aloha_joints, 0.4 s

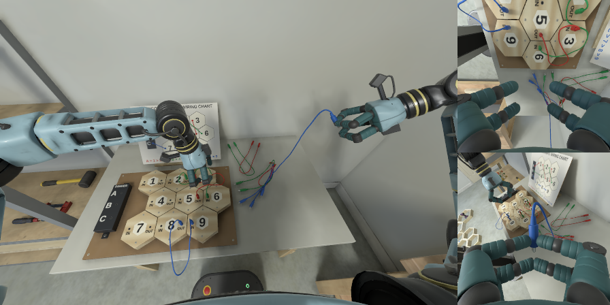R joints 20 61 16 103 112 -101 65, 433 -323 396, 23 74 -64, 82 -49 -28, 5, tips 19 -10 108, 19 11 108, -19 5 106, -19 -5 106. L joints 101 36 -100 111 -80 71 73, 419 42 253, 0 -22 -97, 100 1 0, 39, tips 19 28 112, 19 -28 112, -19 -28 112, -19 28 112. Torso joints 772. Base. Head -5 48. Camera 133 -9 670, 67 -6 -74, -9 -100 0
[1.755, 0.632, -1.741, 1.940, -1.392, 1.244, 1.280, 0.35, 0.019, 0.028, 0.112, 0.019, -0.028, 0.112, -0.019, -0.028, 0.112, -0.019, 0.028, 0.112, 0.345, 1.067, 0.283, 1.803, 1.957, -1.755, 1.131, 0.04, 0.019, -0.010, 0.108, 0.019, 0.011, 0.108, -0.019, 0.005, 0.106, -0.019, -0.005, 0.106, 0.772, 0.000, 0.000, 0.000, -0.087, 0.837]

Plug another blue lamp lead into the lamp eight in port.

[1.754, 0.634, -1.740, 1.941, -1.391, 1.242, 1.279, 0.36, 0.019, 0.028, 0.112, 0.019, -0.028, 0.112, -0.019, -0.028, 0.113, -0.019, 0.028, 0.113, 0.715, 1.000, 0.184, 1.514, 2.103, -1.769, 0.586, 0.00, 0.019, -0.004, 0.103, 0.019, 0.000, 0.100, -0.019, -0.004, 0.099, -0.019, 0.004, 0.099, 0.772, 0.000, 0.000, 0.000, -0.087, 0.837]
